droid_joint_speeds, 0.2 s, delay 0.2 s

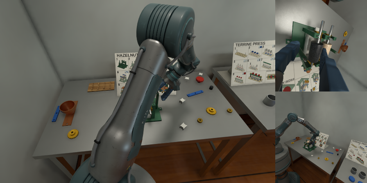R joints 39 38 95 31 75 -54, 488 -216 175, 2 62 -78, 1 78 62, 62. Torso joints 192. Base. Camera -79 -86 713, 74 -6 -67, -10 -100 -2

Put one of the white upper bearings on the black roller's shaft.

[0.15, -0.12, 0.39, -0.30, -0.84, 0.75, 0.31, 0.000, 0.000, 0.000, 0.00]
